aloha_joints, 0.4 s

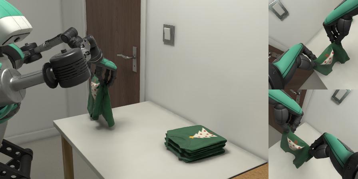R joints 121 26 -92 107 78 -64 65, 491 85 211, -3 15 -99, 90 44 4, 0, tips 20 37 125, 21 53 127, 3 51 125, -13 47 122, -28 49 110. L joints 81 74 -47 131 75 -80 52, 468 204 211, 2 -15 -99, -100 9 -3, 2, tips 11 -34 125, 21 -50 126, 5 -53 127, -13 -49 123, -28 -49 109. Torso joints 184. Base. Camera 285 -1195 593, 24 92 -30, 97 -25 1
[1.408, 1.292, -0.828, 2.285, 1.314, -1.389, 0.910, 0.02, 0.011, -0.034, 0.125, 0.021, -0.050, 0.126, 0.005, -0.053, 0.127, -0.013, -0.049, 0.123, -0.028, -0.049, 0.109, 2.106, 0.449, -1.612, 1.864, 1.360, -1.108, 1.128, 0.00, 0.020, 0.037, 0.125, 0.021, 0.053, 0.127, 0.003, 0.051, 0.125, -0.013, 0.047, 0.122, -0.028, 0.049, 0.110, 0.184, 0.000, 0.000, 0.000]

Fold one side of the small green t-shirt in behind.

[1.427, 1.240, -0.845, 2.275, 1.276, -1.439, 0.918, 0.00, 0.019, -0.073, 0.106, 0.019, -0.028, 0.115, 0.005, -0.041, 0.120, -0.013, -0.047, 0.122, -0.028, -0.049, 0.109, 2.086, 0.484, -1.612, 1.881, 1.348, -1.078, 1.126, 0.00, 0.020, 0.076, 0.105, 0.019, 0.028, 0.115, 0.004, 0.043, 0.121, -0.013, 0.047, 0.122, -0.028, 0.049, 0.110, 0.184, 0.000, 0.000, 0.000]
